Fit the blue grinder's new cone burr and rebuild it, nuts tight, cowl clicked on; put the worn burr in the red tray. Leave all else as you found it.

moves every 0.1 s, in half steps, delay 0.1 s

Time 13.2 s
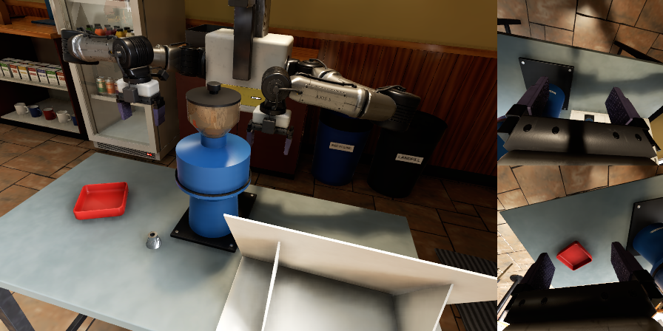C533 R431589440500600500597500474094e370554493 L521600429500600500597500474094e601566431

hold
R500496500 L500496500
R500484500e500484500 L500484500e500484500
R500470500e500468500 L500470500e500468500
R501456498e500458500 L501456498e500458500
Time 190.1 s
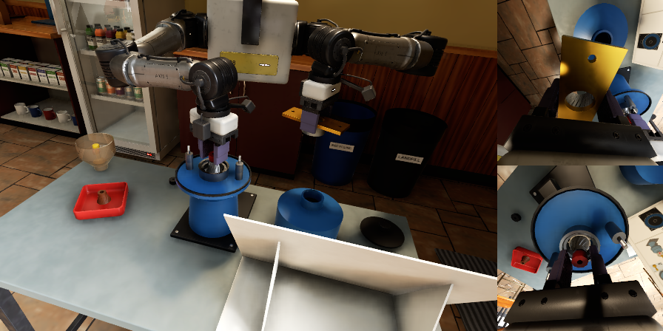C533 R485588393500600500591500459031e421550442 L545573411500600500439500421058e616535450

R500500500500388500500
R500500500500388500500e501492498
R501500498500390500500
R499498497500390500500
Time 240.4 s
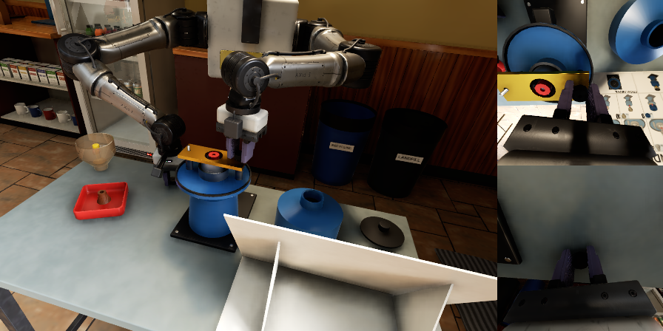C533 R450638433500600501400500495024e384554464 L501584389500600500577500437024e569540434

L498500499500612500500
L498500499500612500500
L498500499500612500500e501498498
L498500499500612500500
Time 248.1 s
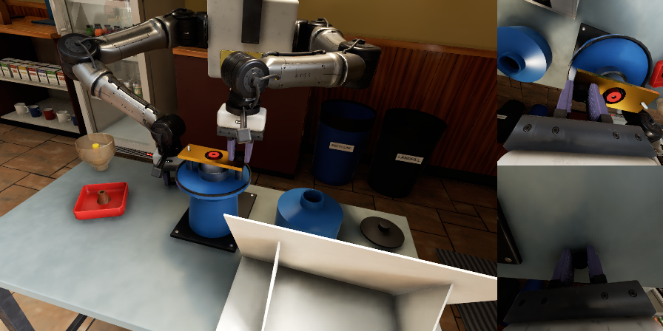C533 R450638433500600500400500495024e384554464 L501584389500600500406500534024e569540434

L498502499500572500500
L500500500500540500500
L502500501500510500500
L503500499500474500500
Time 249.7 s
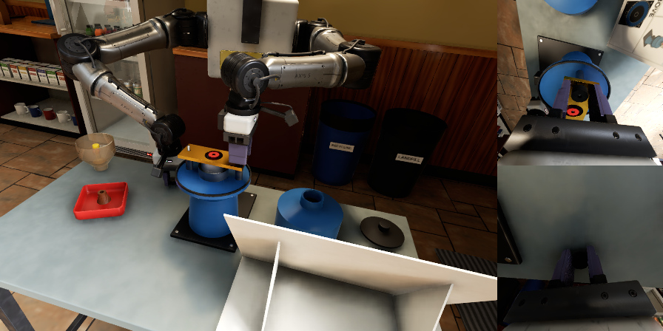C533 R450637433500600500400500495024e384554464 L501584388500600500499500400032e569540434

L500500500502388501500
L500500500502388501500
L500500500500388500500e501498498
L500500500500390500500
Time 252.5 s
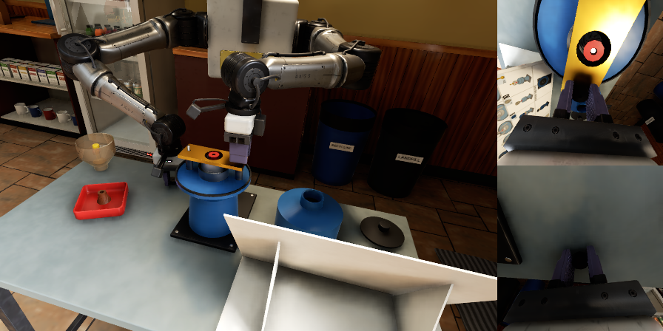C533 R450638433500600500400500495024e384554464 L501585389500600500536500593024e569540434

L498500499500612500500
L498500499500612500500e500496500
L498500499500612500500
L498500499500612500500
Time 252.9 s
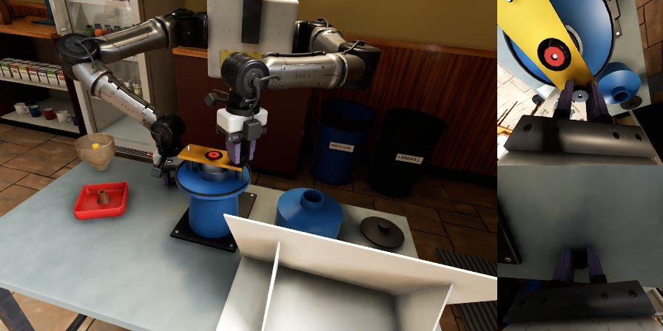C533 R450638433500600501400500495024e384554464 L501585389500600500593500537024e569540434

L498500499500612500500e500498500
L498500499500612500500
L498500499500612500500
L498500499500612500500e500498500
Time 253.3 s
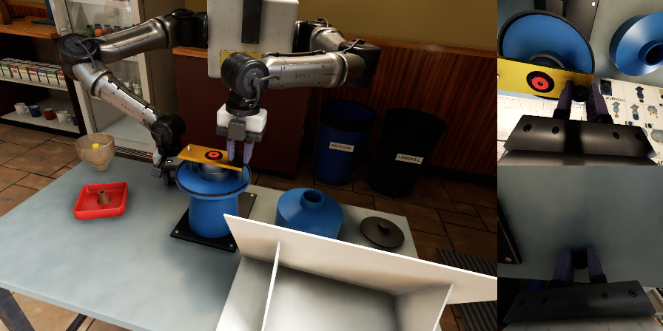C533 R450638433500600501400500495024e384554464 L501585389500600500590500456024e568540434

L498500499500612500500
L500500500500610500500
L498500499500610500500e500498500
L498500499500610500500
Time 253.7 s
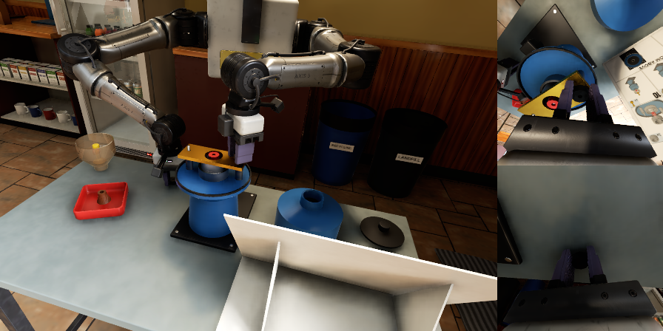C533 R450638433500600500400500495024e384554464 L501585389500600500529500404024e569540434

L498500499500606500500
L498500499500580500500
L500500500500554500500
L500500500500540500500e503494499
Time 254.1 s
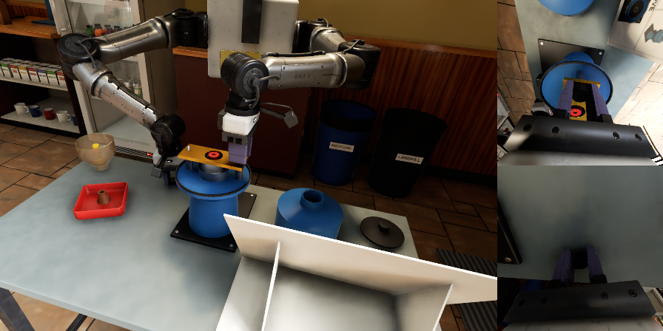C533 R450638433500600501400500495024e384554464 L501585389500600500463500407024e569541434

L498500499500536500500
L498500499500536500500
L498500499500536500500
L498500499500530500500
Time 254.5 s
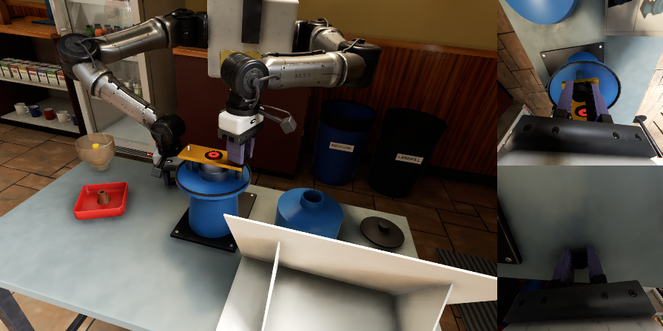C533 R450638433500600501400500495024e384554464 L501585389500600500439500421024e568540434

L500500500500524500500
L500500500500522500500
L498500499500522500500
L498500499500522500500
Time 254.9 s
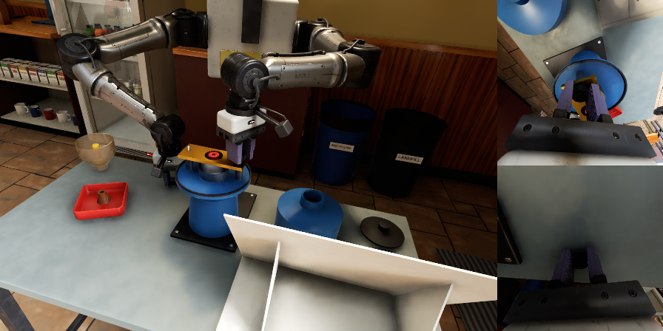C533 R450638433500600500400500495024e384554464 L501585389500600500425500434024e569540434

L498500499500522500500
L498500499500524500500
L498500499500526500500
L498500499500526500500
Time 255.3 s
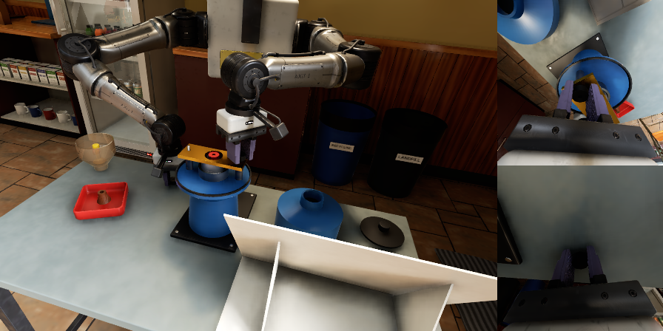C533 R450638433500600500400500495024e384554464 L501585389500600500414500449024e568540434

L498500499500526500500
L498500499500526500500e501494498
L498500499500524500500
L498500499500516500500
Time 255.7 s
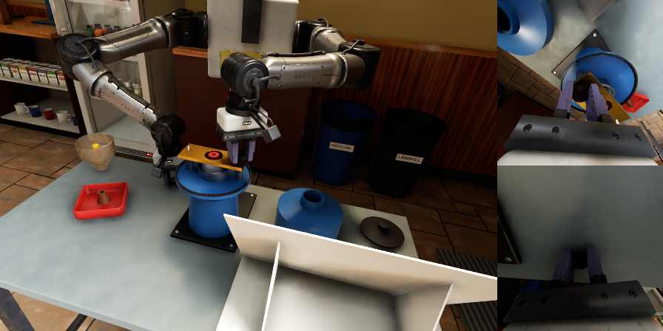C533 R450638433500600500400500495024e384554464 L501585389500600500406500466024e569540434

hold
hold
L498500499500500500510
L498500499500500500508
hold
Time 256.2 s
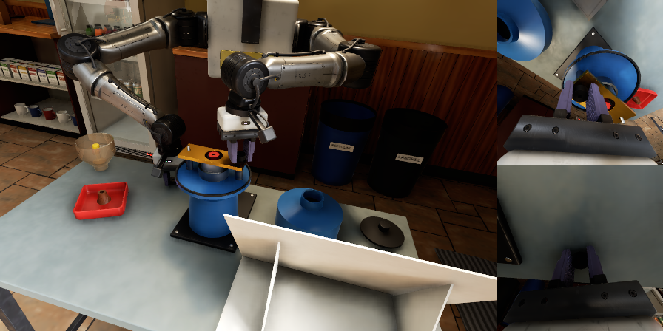C533 R450638433500600500400500495024e384554464 L501585389500600500404500471024e569540434

hold
hold
hold
R502496501 L502496501
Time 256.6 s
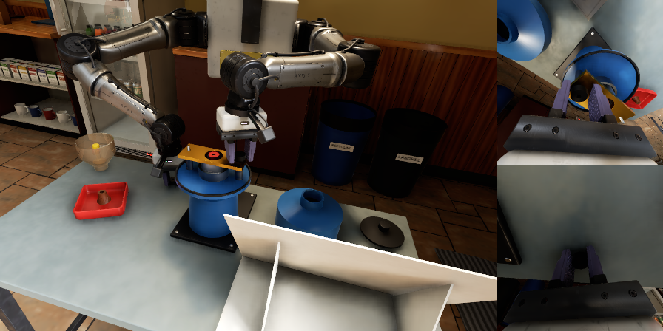C533 R450637433500600500400500495024e384554464 L500585389500600500404500471032e568540434

R502476501 L502476501
R501452498500496500500 L503456499500496500500
R502420492500492500500 L513450498500486500500
R505396487500488500500 L530458501500472500500
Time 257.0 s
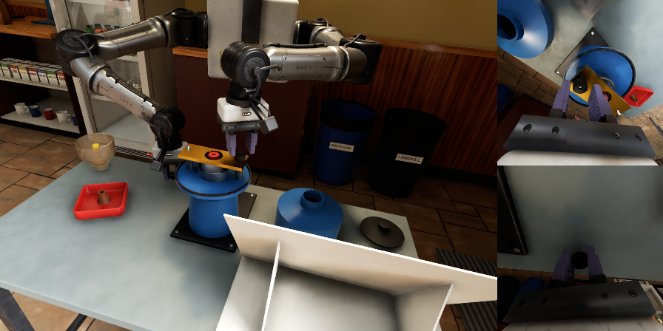C533 R450627432500600500400500492024e382549465 L502577389500600500406500467032e569536434

R512386479500482500500 L558484504500444500500e554486506
R519386472500478500500e508436491 L582512507500418500540
R525390461500474500500e519438483 L585528506500400500540
R529392450500470500500e527442479 L574532504500392500540
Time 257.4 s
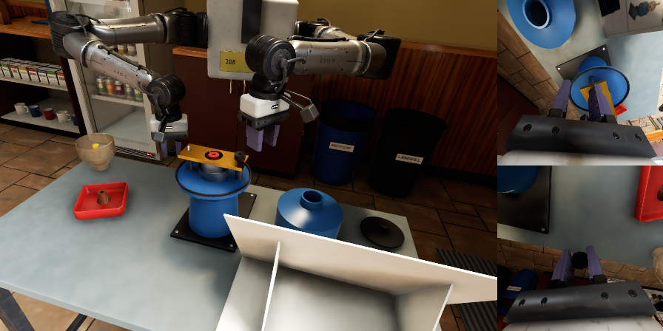C533 R454603426500600500403500477024e383536463 L517577390500600499437500422035e584535436

R532402442502470501500e537452473 L560536505502390501540
R536406435500472500500e546452469 L554530504502390501532
R544418426500474500500 L552536503500390500500
R548428419500476500500 L552536503500390500500
